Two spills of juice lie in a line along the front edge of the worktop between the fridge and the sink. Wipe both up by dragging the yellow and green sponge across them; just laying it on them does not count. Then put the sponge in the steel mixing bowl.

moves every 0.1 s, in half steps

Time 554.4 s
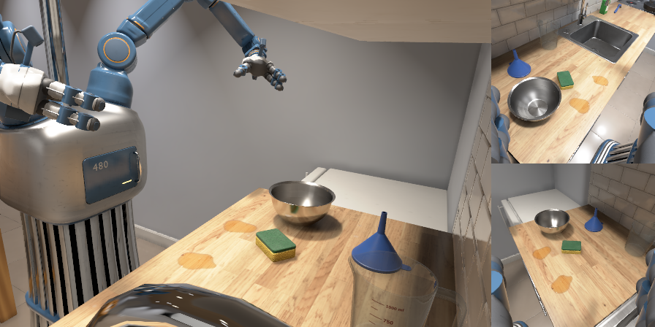C517 R438519394584532544545503411114t500428616i515570617m485570617e364439406 L514513532507540409403483485114t500572616i515429617m485429617e452441569

Li500501500m500501500
L500504494502500499500t500495500i500506500m500506500
L499510481504498500500t500488500i500512500m500512500
L500524460509496501500t500488500i500511500m500511500
L500538438515496501500t500493501i500501500m500501500
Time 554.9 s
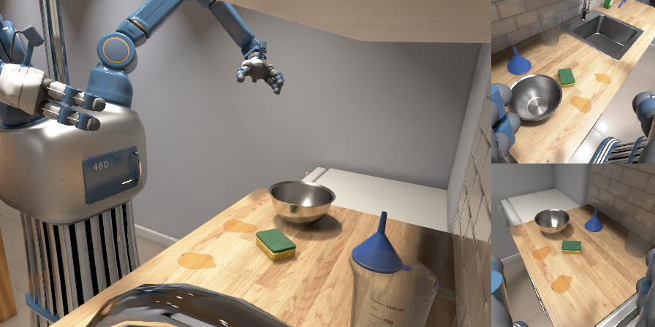C517 R438519394584532544545503411114t500428616i515570617m485570617e364439405 L514517525509545411403483482098t500561616i515440618m485440618e452441568

L500548421520494501500t500489502i500508501m500508501
L501554412522494500500t500498499i500503499m500503499
L502556408523494500500t500494501i500507501m500507501
L502556408524492502500t500484500i500513501m500513501
L500558410522492502500t500499500i500502500m500502500
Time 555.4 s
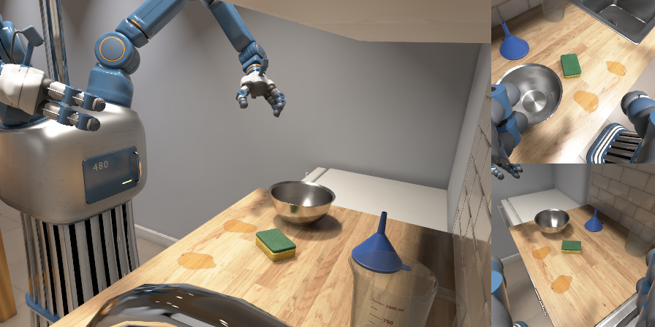C517 R438519394584532544545503411114t500428616i515570617m485570617e364439405 L515532501513562423405486473079t500550618i515449619m485449619e457441558

L500556410522492500500t500505498i500497499m500497499
L502556408523492500500t500510498
L502556408524492502500i500495499m500495499
L502558408522492502500
L502558409522494500500
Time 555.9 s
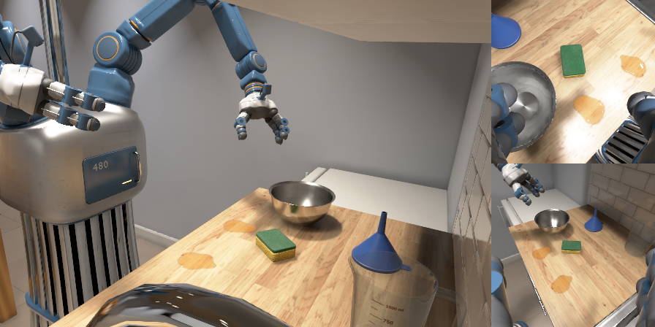C517 R438519394584532543545503411114t500428616i515570617m485570617e364439406 L515548475516577439407491465092t500558616i515444618m485444618e465446541

L502564416521494499500
L505572421519494499500
L507578429515494501500
L510582434513496500500
L511586438511496500500
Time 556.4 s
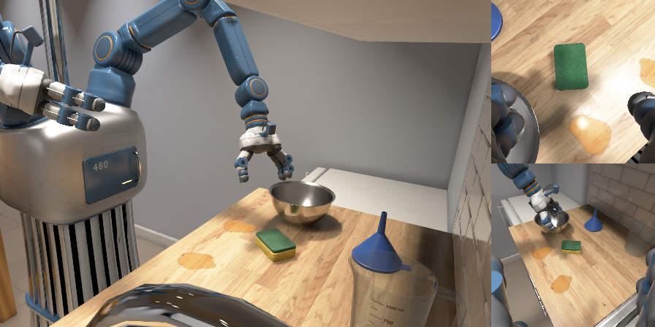C517 R438519394584532543545503411114t500428616i515570617m485570617e364439406 L517569455518586452408497460092t500558616i515443618m485443618e471460514

L512590440509496501500
R498498501 L512588446508498499500
L512582453508498499500
L509564462506498500500
L506542476
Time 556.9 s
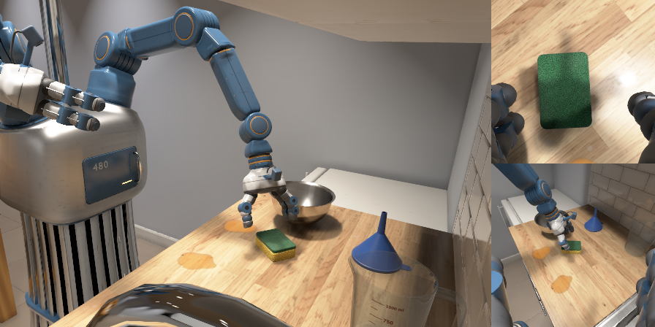C517 R438519393584532544545503411114t500428616i515570617m485570617e364438406 L520590442519589459409500458092t500558616i515443618m485443618e469481493

L502522489500498500500
hold
hold
hold
L501502502
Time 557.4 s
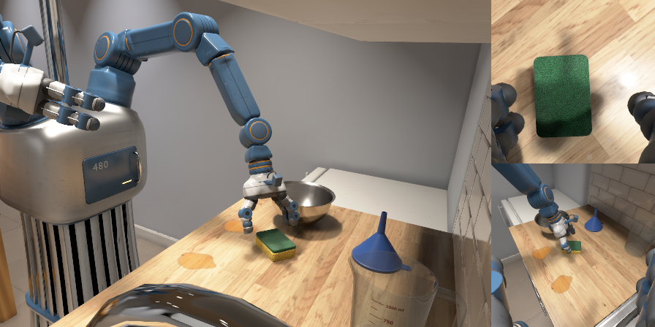C517 R438519394584532544545503411114t500428616i515570617m485570617e364438406 L521592441519589459410500457092t500558616i515443618m485443618e469484491

L506510500
L511520500
L513536500
L515546499
L510542498
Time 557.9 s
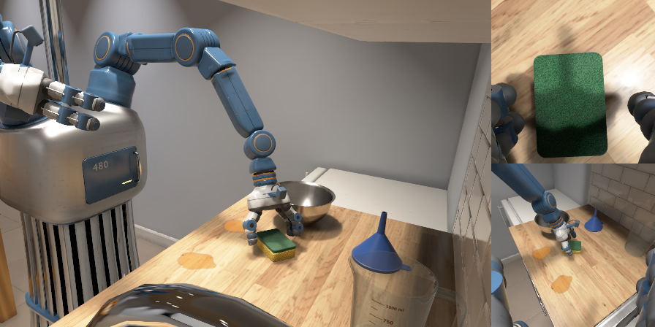C517 R438519394584532544545503411114t500428616i515570617m485570617e364438406 L524601440519589459410500457092t500558616i515443618m485443618e470493491

L504528500
L500514500
hold
hold
hold
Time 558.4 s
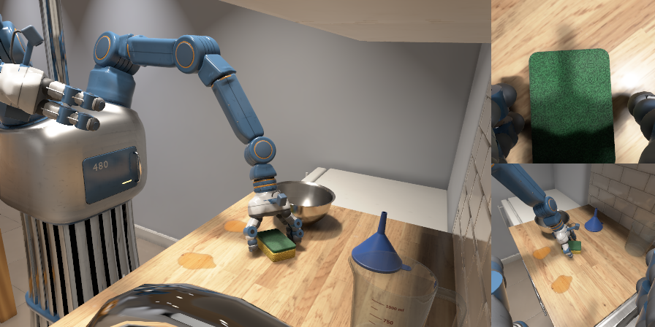C517 R438519394584532544545503411114t500428616i515570617m485570617e364438406 L524604440519589459410500457092t500558616i515443618m485443618e470498491

hold
Lt500497500i500502500m500502500
Lt500492500i500508500m500508500
Lt500488500i500511500m500511500
Lt500488500i500511500m500511500
